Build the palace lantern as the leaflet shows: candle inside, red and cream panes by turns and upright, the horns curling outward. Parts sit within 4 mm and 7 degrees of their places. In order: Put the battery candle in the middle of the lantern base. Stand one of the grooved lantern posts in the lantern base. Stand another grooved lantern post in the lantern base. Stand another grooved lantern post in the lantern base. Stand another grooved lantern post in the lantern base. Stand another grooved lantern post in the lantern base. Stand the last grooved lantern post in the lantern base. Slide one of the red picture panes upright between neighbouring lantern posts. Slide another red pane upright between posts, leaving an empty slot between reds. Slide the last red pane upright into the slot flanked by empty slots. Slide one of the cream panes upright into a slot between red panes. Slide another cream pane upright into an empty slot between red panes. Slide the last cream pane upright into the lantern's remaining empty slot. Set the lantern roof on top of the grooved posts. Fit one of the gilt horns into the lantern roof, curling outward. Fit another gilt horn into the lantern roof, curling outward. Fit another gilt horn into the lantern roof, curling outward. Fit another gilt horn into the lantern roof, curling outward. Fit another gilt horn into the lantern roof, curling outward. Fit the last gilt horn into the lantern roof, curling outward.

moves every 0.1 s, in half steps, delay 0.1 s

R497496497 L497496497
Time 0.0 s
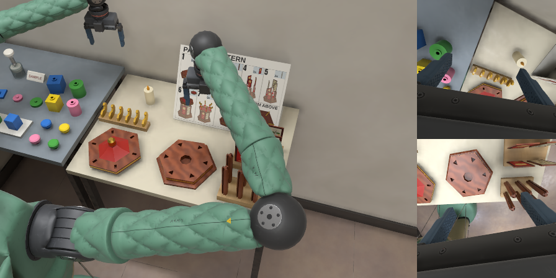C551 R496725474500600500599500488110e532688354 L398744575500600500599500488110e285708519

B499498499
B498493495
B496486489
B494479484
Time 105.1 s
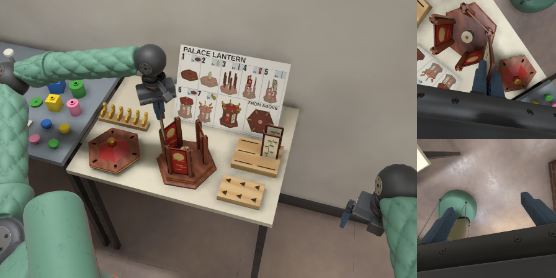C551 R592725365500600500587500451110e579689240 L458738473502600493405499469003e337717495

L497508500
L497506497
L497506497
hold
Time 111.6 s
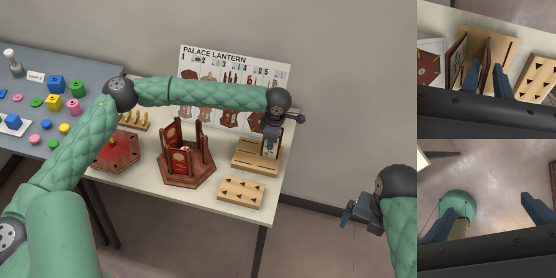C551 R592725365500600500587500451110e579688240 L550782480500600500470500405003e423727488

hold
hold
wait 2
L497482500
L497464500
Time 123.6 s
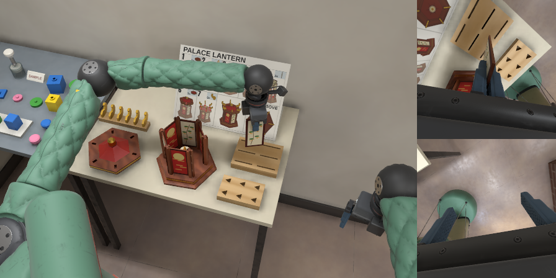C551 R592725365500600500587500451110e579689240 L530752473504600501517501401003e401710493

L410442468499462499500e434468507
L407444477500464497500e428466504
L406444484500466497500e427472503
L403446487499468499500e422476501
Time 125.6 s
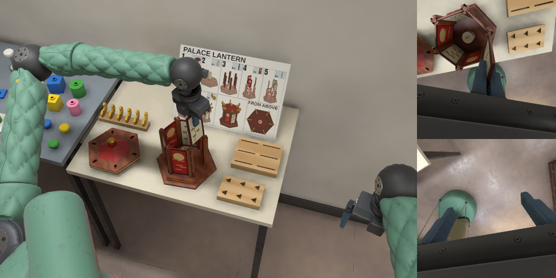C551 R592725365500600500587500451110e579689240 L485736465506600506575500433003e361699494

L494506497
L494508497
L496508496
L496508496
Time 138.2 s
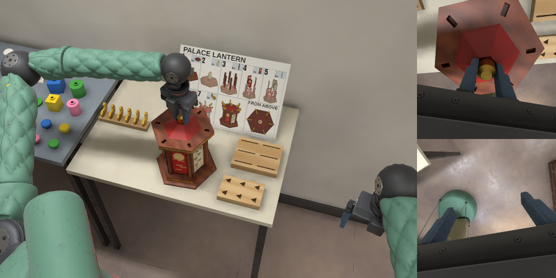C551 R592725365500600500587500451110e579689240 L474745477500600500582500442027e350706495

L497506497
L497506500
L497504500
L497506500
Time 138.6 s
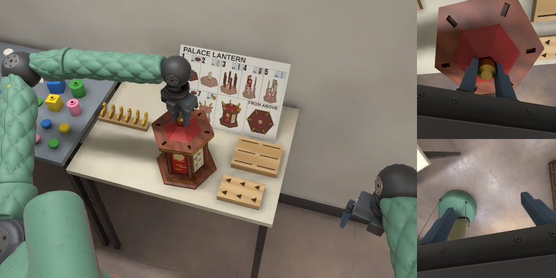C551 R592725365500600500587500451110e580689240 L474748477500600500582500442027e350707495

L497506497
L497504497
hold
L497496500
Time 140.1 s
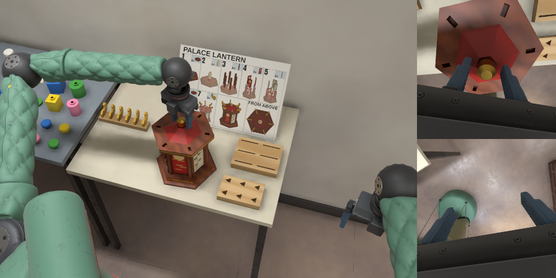C551 R592725365500600500587500451110e580689240 L474746477500600499582500442050e350707495

L482434516500492500500e493470490
L463440537501490499500
L443474562500488500500
L428508580500488500500
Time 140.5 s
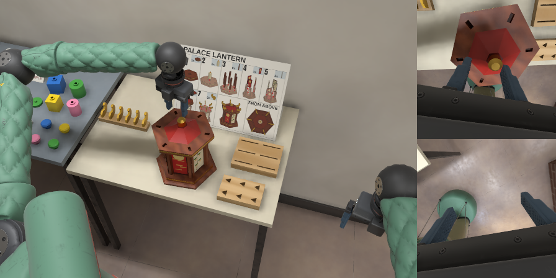C551 R592725365500600500587500451110e580689240 L467738484500600500585500448050e343704493

L427528585500492500500e439532495
L428536583500492500472e440532494
L431538578500492500500e446534493
L431544578501490501500e445538492
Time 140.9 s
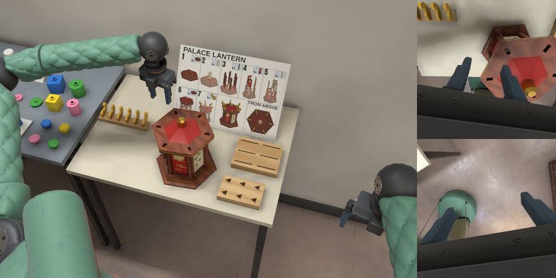C551 R592725365500600500587500451110e580689240 L452745502500600499589499454047e328711491

L433550575503490500500e453536492
L437560570500490500500e460538493
L443572564500490500500e464540494
L451582556503490500500e473542497
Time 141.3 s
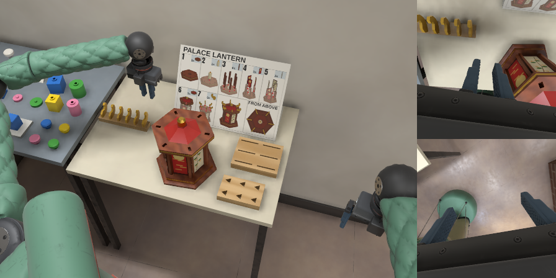C551 R592725365500600500587500451110e580689240 L439758518500600499592499460022e317719489

L459592544503488500500e477544498
L469598534500488500500e486544501
L478598521500490500500e493538502
L486582512500492500500
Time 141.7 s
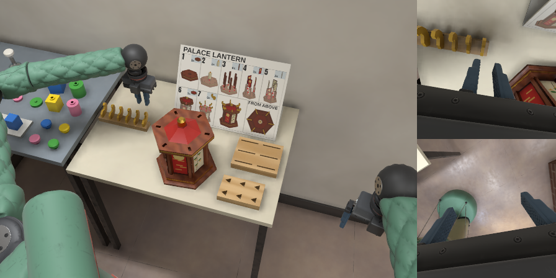C551 R592725365500600500587500451110e580689240 L433779525500600500595500468022e312727488

L493554504
L497530500501498499500
L499510499
hold
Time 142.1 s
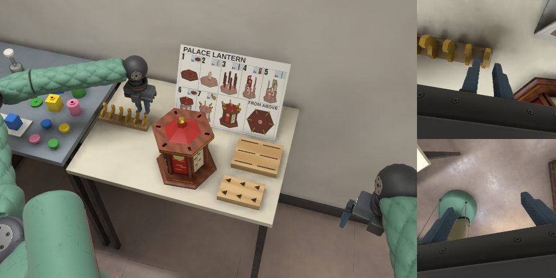C551 R592724365500600500587500451110e580689240 L432787526500600500595500470022e311730488

hold
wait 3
L500498497
hold
hold
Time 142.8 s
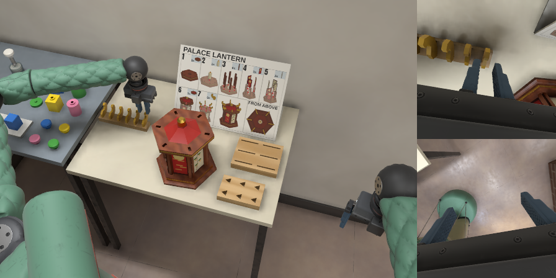C551 R592725365500600500587500451110e580689240 L433787526500600500595500470022e312730488

hold
L497510500500498500500
L494526500
L494546500
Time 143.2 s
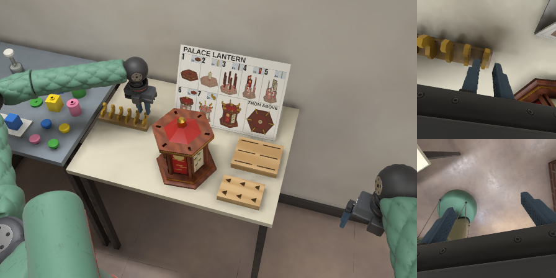C551 R592725365500600500587500451110e580689240 L432791526500600500596500471022e312732488

L497556500500500500500
L497548500e513512507
L497532500e512506505
L499512499e512506505
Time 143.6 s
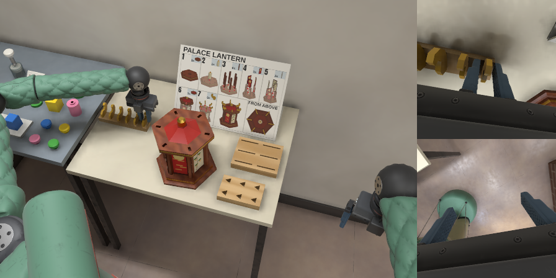C551 R592725365500600500587500451110e580689240 L432800526500600500596500471022e312734488

L497504497500500500500
hold
L499498499500500500478
L499498499
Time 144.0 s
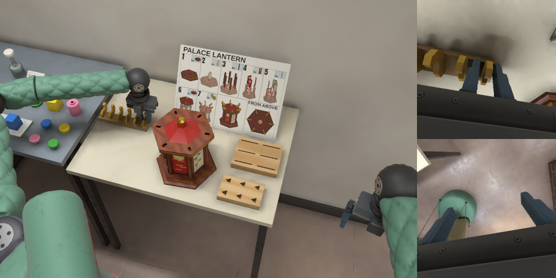C551 R592725365500600500587500451110e580689240 L432801526500600500596500471022e312735489

hold
hold
hold
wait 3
L497484500
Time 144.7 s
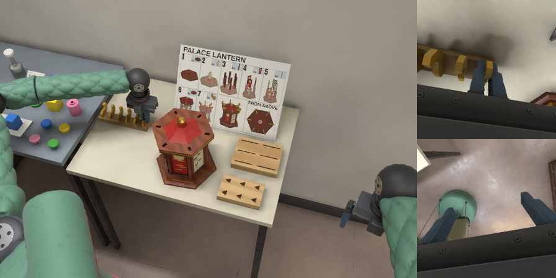C551 R592725365500600500587500451110e580689240 L432801526500600500596500471008e312735489

L499468499
L504444498500504500500
L510422498500508500500
L525410496500512500500e533470512
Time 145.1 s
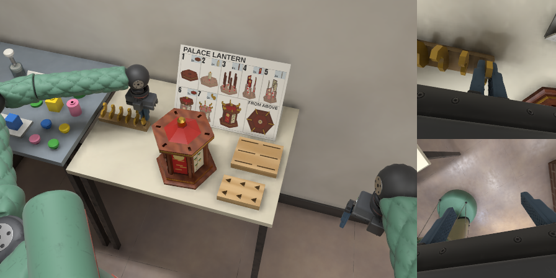C551 R592724365500600500587500451110e580689240 L433793526500600500595500469008e313732489

L545410493500514500500e547464517
L563416491500514500500e564462522
L573424489500512500500
L580432487500512500500
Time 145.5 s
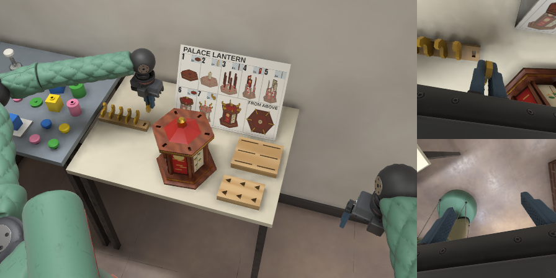C551 R592725365500600500587500451110e580689240 L444775525500600500592500460008e324724492

L584436483500512500500
L583440476500512500500e587470518
L579440467501512499500e583470514
L576438459501512499500e578468510
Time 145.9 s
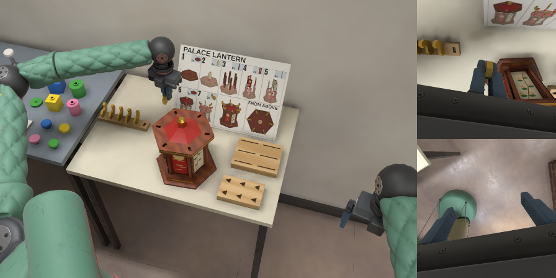C551 R592725365500600500587500451110e580689240 L464760519499600500587501451008e341717496

L570440451499512499500e575470507
L567438442499512499500e575470504
L563442438500512500500e569472502
L561450431501514499500e571474500
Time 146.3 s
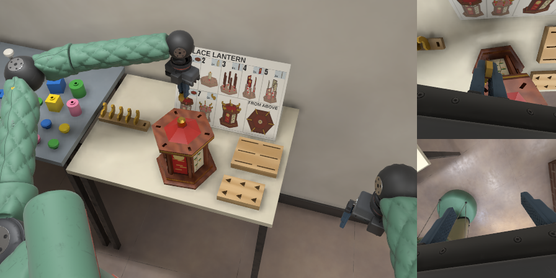C551 R592725365500600500587500451110e580689240 L478749510500600500583500444008e355709496

L560460430499514499500e566478499
L546492442499514499500
L531526461500514500500
L513540480500510500500
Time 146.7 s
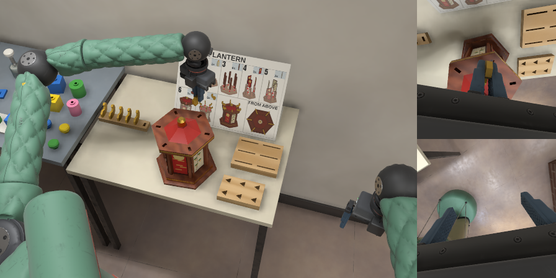C551 R592725365500600500587500451110e580689240 L489745497500600500577500436008e364707496

L503530494
L496514499
L496504499
hold
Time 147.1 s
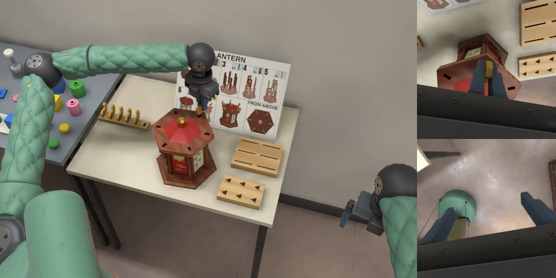C551 R592724365500600500587500451110e579689240 L491751495500600500575500434008e365709497

hold
hold
L496502499
L496508499500500497500
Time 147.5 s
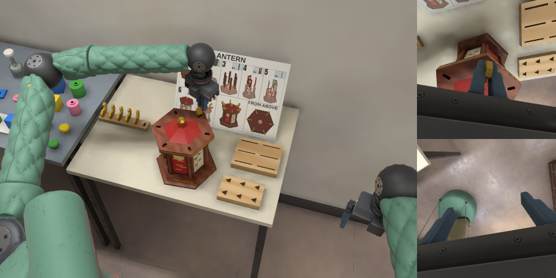C551 R592725365500600500587500451110e579689240 L491751495500600500575500434008e365710497

L496510499
L499508499
L499506499
L499506499
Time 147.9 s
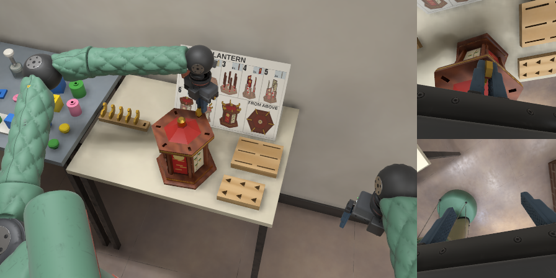C551 R592724365500600500587500451110e580689240 L491753495501600500575499434008e364711497

L497508500
L497508500
L496508499
L496506499
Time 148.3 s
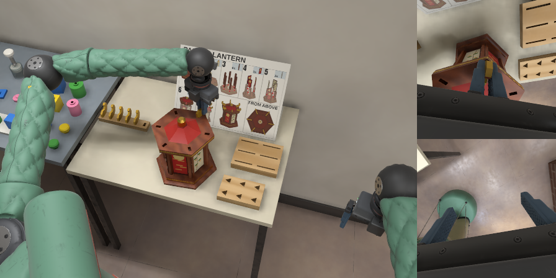C551 R592725365500600500587500451110e579689240 L491755495501600500575499434008e364712498

L499504499
L499500499
hold
hold
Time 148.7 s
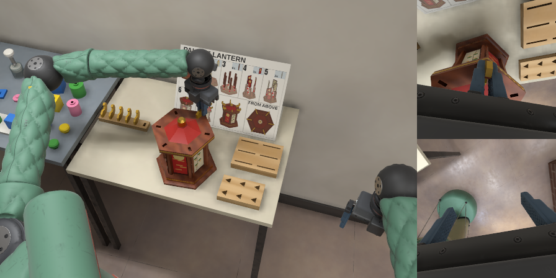C551 R592725365500600500587500451110e580689240 L490756495501600500575499434008e364713498

L497500500500500500514
hold
hold
hold
L497490497
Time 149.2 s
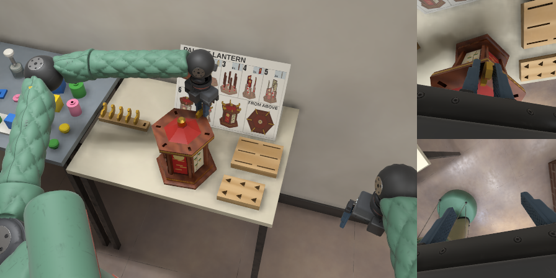C551 R592725365500600500587500451110e579689240 L491757495500600500575500433022e364713498

L497476497
L494456500500498500500e510480495
L489430503500492500500e505466491
L471428514500488500500
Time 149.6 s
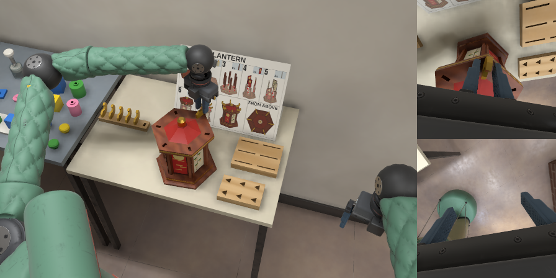C551 R592725365500600500587500451110e579689240 L490748495500600500576500435022e364708496

L436464531500484500500
L410508544500482500500
L397534549500484500500e412528498
L404546547500488500500e422530496
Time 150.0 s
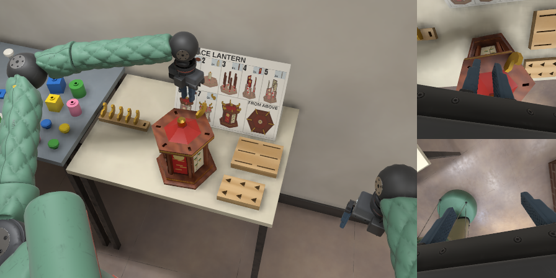C551 R592724365500600500587500451110e579689240 L471748505500600500584500446022e348710495

L405550546500488500500e422534493
L407554544500488500500e422538490
L407554544500486500500
L407554544500486500500
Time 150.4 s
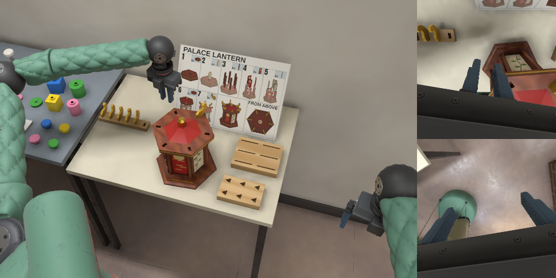C551 R592725365500600500587500451110e580689240 L452760515501600500589499454022e330717493

L408554543501488501500
L411558543501490501500e437534483
L414562543500490500500e441532481
L417568540500488500500e443534479
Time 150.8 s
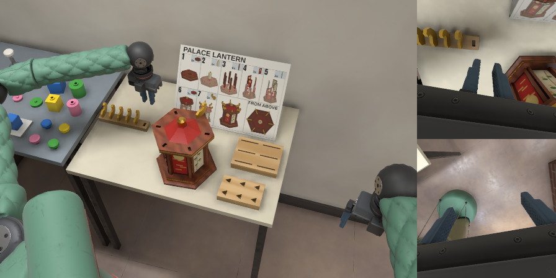C551 R592724365500600500587500451110e580689240 L435772523500600500592500460022e314724488

L429572532500486500500e456534483
L444568525500486500500
L469550515500488500500
L486534506500492500500
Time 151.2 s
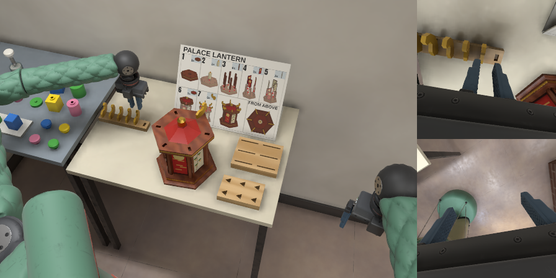C551 R592724365500600500587500451110e580689240 L424787529500600500595500470022e305731485

L496512502500496500500
hold
hold
L497510497
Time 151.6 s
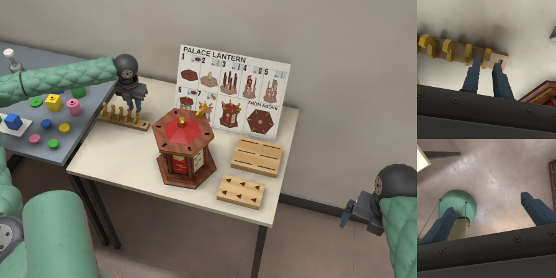C551 R592725365500600500587500451110e580689240 L423788529500600500596500471022e305731485

L497526497501502501500
L499546499
L500554497
L499548499e509514505
